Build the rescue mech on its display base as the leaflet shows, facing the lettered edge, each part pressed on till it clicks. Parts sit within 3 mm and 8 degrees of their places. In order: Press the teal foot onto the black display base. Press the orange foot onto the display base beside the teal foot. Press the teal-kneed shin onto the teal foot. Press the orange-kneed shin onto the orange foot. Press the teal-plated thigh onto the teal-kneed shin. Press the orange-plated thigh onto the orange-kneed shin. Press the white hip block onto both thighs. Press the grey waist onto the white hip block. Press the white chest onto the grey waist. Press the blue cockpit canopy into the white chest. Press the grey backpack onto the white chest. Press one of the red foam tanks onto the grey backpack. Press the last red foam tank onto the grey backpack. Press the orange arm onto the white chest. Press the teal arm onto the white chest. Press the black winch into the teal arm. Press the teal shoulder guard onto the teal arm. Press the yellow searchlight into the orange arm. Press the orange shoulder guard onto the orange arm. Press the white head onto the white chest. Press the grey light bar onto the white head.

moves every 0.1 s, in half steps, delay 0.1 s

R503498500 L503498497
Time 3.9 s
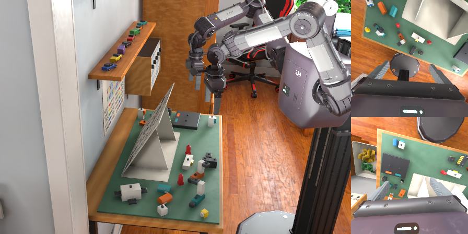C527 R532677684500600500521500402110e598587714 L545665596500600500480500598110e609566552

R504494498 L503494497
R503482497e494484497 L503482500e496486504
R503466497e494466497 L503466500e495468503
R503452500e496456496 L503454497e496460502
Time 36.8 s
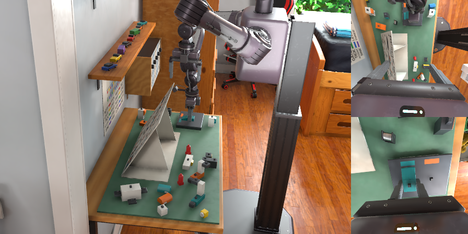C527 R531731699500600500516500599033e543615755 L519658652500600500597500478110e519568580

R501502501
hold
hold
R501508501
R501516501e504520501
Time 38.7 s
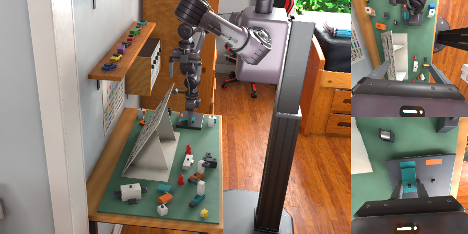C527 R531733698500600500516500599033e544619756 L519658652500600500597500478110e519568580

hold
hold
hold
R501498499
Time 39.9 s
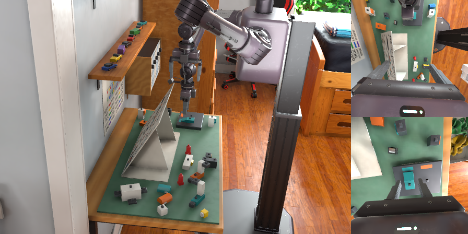C527 R522720701500600500520500598045e545612759 L519658652500600500597500478110e519568580

R385494526500510500500e474488466
R383506519500512503500e469502456
R387520497500512503500e460524434
R394532477500512500500e454538410
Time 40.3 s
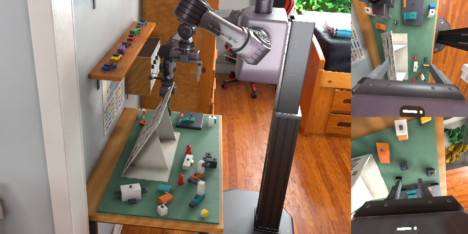C527 R497720706500600500528500596045e541610753 L519658652500600500597500478110e519568580

R402532463500510500500e458540395
R418532456501506501500e467540387
R435528458501504501500
R453522466500504503500
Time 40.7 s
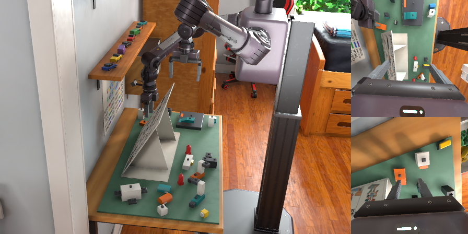C527 R476727697501600500534500594045e532617732 L519657652500600500597500478110e519568580

R473516479500504503500
R488510489
hold
hold
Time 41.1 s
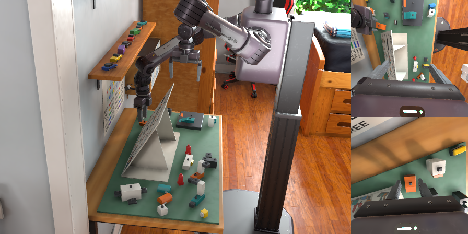C527 R470730693500600500536500593045e531623717 L519658651500600500597500478110e519568580

R504498501500502500500
hold
hold
hold
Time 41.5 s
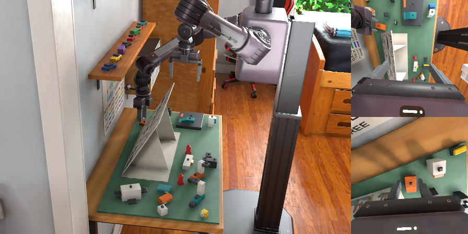C527 R470730693500600500537500593045e531623716 L519658652500600500597500478110e519568580

hold
R506498503
R507498504
hold
hold
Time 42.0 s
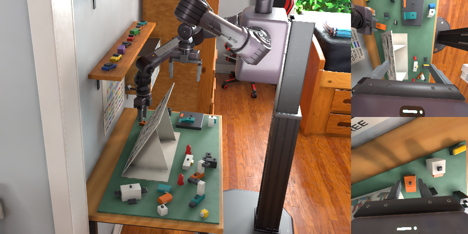C527 R470730693500600500537500593045e531623717 L519658652500600500597500478110e519568580

hold
R508504500
R513510498
R515520498
R514528496500500500494
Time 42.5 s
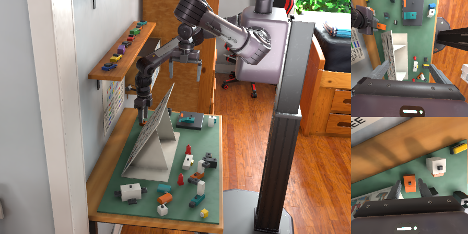C527 R471732693500600500537500593045e531624718 L519658652500600500597500478110e519568580

R510524498
R506514500
R504506501
R504500501499500501494
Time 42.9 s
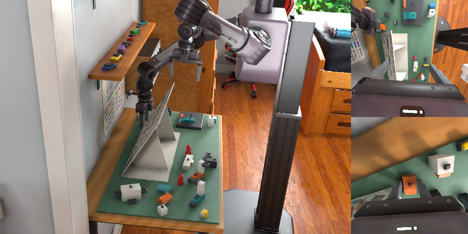C527 R473737692501600500537500593041e532627715 L519658652500600500597500478110e519568580

hold
R503498503500500500494
hold
hold
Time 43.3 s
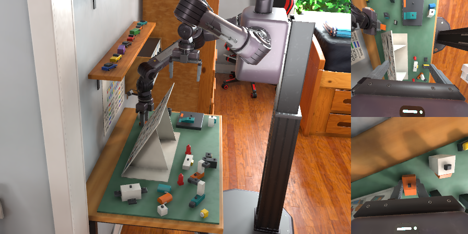C527 R472737693500600500537500593033e532628716 L519658652500600500597500478110e519568580

hold
hold
hold
R506486500
R507474501
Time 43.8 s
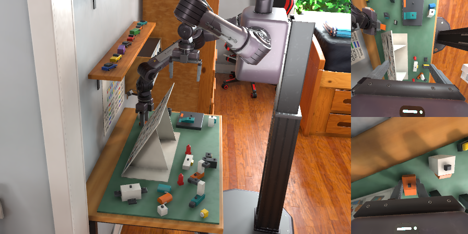C527 R473737692500600500537500593033e532628716 L519658652500600500597500478110e519568580

R513464504501510501500
R523460504500522500500
R541456508500536500500
R559456510500550500500
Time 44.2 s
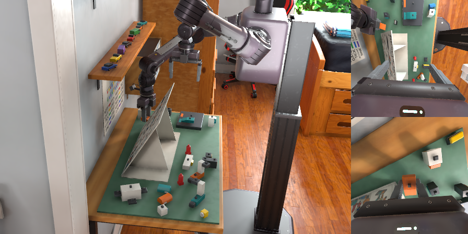C527 R476729693500600500548500588033e531623724 L519658651500600500597500478110e519568580

R564462512500560500500
R566470516499566499500
R565476518499572499500
R561482519499574499500e525508550
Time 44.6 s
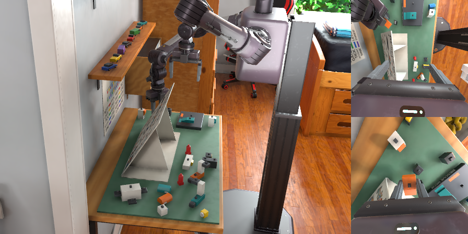C527 R490722696499600500582500557033e536620741 L519658652500600500597500478110e519568580

R555488520500576500500e525510541
R552490520501578499500e528514538
R549494520499578499500e529516537
R547496523500578500500
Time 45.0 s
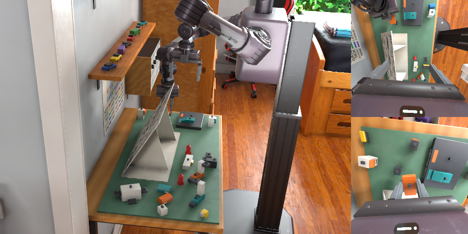C527 R501719700500600500600500501033e543622753 L519658652500600500597500478110e519568580

R548500524500578500500e529510531
R547500523500578500500e524494530
R549500523500578500500e527498530
R551500521500578500500e534510531
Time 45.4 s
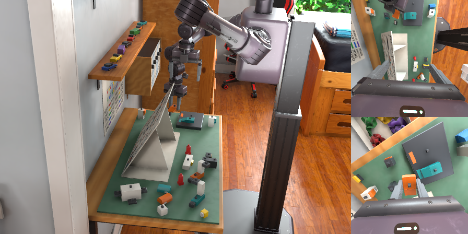C527 R510719705500600500587500451033e550623761 L519658652500600500597500478110e519568580

R554500521499576499500e537510531
R554500521500576500500
R556504521500576500500
R556508518500572500500
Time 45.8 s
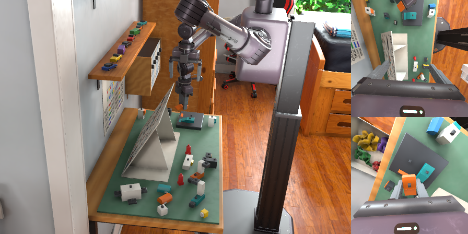C527 R523719711500600500538500408033e558625769 L519658652500600500597500478110e519568580

R549512514500564500500
R540518512500556500500
R526522507499542499500
R513524504500526500500 L501500499
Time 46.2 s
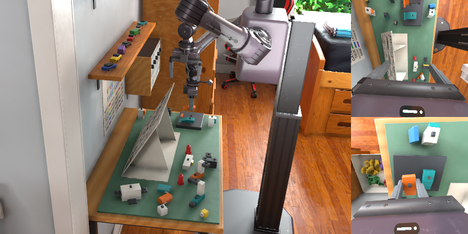C527 R533723714500600500493500400033e567628773 L519658652500600500597500478110e519568580

R506524500500512500500
R504520498500504500500
R501510499
hold
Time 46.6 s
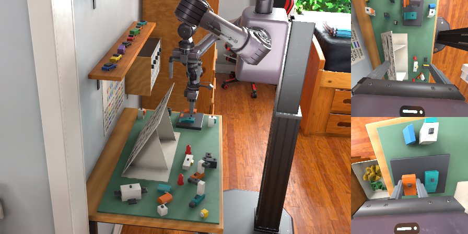C527 R533728715500600500484500401033e569631773 L519658652500600500597500478110e519568580

hold
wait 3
R498500496
hold
hold
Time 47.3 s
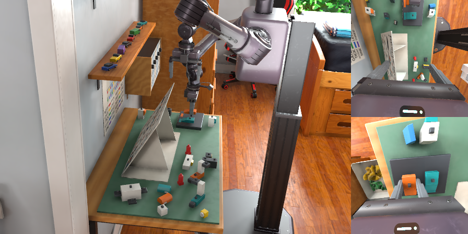C527 R533728714500600500484500401033e568631773 L519658652500600500597500478110e519568580

R501498499
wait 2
R501502499
R501508499
R503514500
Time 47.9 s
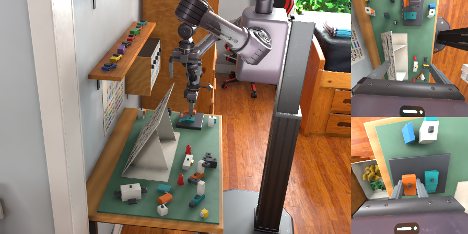C527 R533729714500600500484500401033e568631773 L519658652500600500597500478110e519568580

R501516501e496502496
R500518500e494502495
R501520499
R501518499
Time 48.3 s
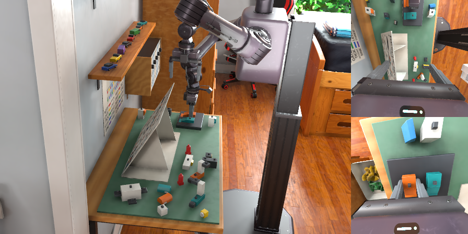C527 R533732714500600500484500401033e568632772 L519658652500600500597500478110e519568580

R501518499
R501520499
hold
R503508500
